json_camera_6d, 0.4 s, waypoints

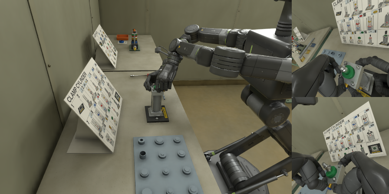R 53 -46 963, 7 78 -62, -100 3 -9, 52, tips 15 13 124, 22 79 125, 6 79 125, -10 43 56, -22 42 51. L 79 -27 925, -2 85 53, 55 -43 71, 2, tips 18 -35 106, 19 -60 107, 7 -43 69, -9 -40 62, -21 -40 56. Base. Camera 614, 2 -85 -53
{"right": {"position": [0.053, -0.046, 0.963], "rotation": [0.051, -0.622, -0.782, -0.996, 0.027, -0.087], "gripper": 0.052, "thumb": [0.015, 0.013, 0.124], "index": [0.022, 0.079, 0.125], "middle": [0.006, 0.079, 0.125], "ring": [-0.010, 0.043, 0.056], "little": [-0.022, 0.042, 0.051]}, "left": {"position": [0.079, -0.027, 0.925], "rotation": [-0.833, -0.308, 0.459, 0.552, -0.434, 0.712], "gripper": 0.002, "thumb": [0.018, -0.035, 0.106], "index": [0.019, -0.060, 0.107], "middle": [0.007, -0.043, 0.069], "ring": [-0.009, -0.040, 0.062], "little": [-0.021, -0.040, 0.056]}, "base": [0.000, 0.000, 0.000]}

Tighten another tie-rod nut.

{"right": {"position": [0.053, -0.046, 0.963], "rotation": [0.049, -0.621, -0.783, -0.996, 0.029, -0.085], "gripper": 0.037, "thumb": [0.018, 0.049, 0.114], "index": [0.021, 0.059, 0.121], "middle": [0.006, 0.061, 0.119], "ring": [-0.010, 0.043, 0.056], "little": [-0.021, 0.041, 0.051]}, "left": {"position": [0.081, -0.027, 0.926], "rotation": [-0.979, -0.122, 0.166, 0.205, -0.511, 0.834], "gripper": 0.000, "thumb": [0.018, -0.040, 0.104], "index": [0.019, -0.056, 0.106], "middle": [0.007, -0.044, 0.072], "ring": [-0.010, -0.041, 0.064], "little": [-0.021, -0.040, 0.058]}, "base": [0.000, 0.000, 0.000]}
